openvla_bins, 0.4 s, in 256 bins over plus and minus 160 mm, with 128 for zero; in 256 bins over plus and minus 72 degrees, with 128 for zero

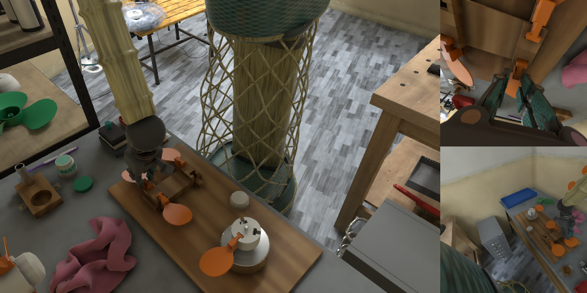R -220 80 919, -24 48 84, -70 51 -49, 23. Base. Camera 775, -1 -71 -70

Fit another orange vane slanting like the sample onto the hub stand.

128 128 128 128 128 128 19 128 128 128
